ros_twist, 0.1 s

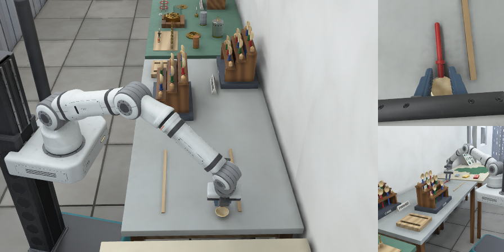R 712 -127 878, -8 35 -93, 98 20 -1, 30. Base. Camera 811 -1126 1969, -17 78 -60, 98 21 0

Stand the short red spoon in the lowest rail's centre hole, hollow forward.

twist: {linear: {x: -0.001, y: 0.015, z: -0.033}, angular: {x: 0.00, y: 0.00, z: 0.00}}
gripper: {position: 0.030}
cmd_vel: {linear: {x: 0.000, y: 0.000}, angular: {z: 0.00}}
